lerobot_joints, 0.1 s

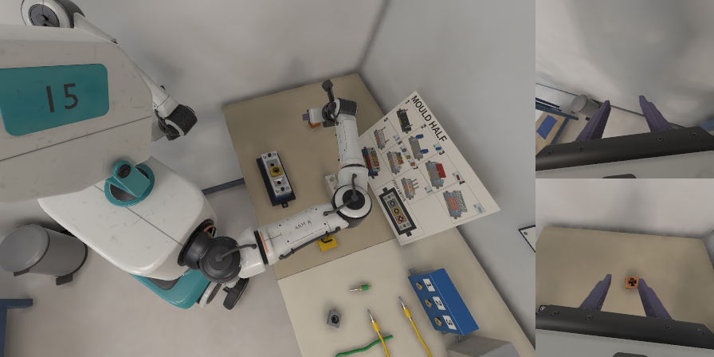R joints 92 39 -96 69 -75 52 -20, 676 -180 974, 40 43 -81, 71 -70 -2, 61. L joints 142 9 -123 128 -53 95 161, 274 227 1066, 2 73 -69, 96 -21 -20, 67. Torso joints 370. Base. Camera 34 -355 1780, 36 21 -91, 52 -85 1
{"right_j1.pos": 92.0, "right_j2.pos": 39.2, "right_j3.pos": -95.7, "right_j4.pos": 69.3, "right_j5.pos": -74.6, "right_j6.pos": 52.4, "right_j7.pos": -19.8, "right_grip.pos": 48, "left_j1.pos": 142.4, "left_j2.pos": 9.0, "left_j3.pos": -122.6, "left_j4.pos": 128.2, "left_j5.pos": -52.9, "left_j6.pos": 95.2, "left_j7.pos": 161.4, "left_grip.pos": 52, "t1.pos": 369.8, "forward.pos": 0.0, "left.pos": 0.0, "turn_left.pos": 0.0}

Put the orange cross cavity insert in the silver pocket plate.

{"right_j1.pos": 87.7, "right_j2.pos": 32.3, "right_j3.pos": -90.6, "right_j4.pos": 52.6, "right_j5.pos": -67.4, "right_j6.pos": 57.7, "right_j7.pos": -40.4, "right_grip.pos": 48, "left_j1.pos": 142.4, "left_j2.pos": 9.0, "left_j3.pos": -122.6, "left_j4.pos": 128.2, "left_j5.pos": -52.9, "left_j6.pos": 95.2, "left_j7.pos": 161.4, "left_grip.pos": 52, "t1.pos": 369.8, "forward.pos": 0.0, "left.pos": 0.0, "turn_left.pos": 0.0}
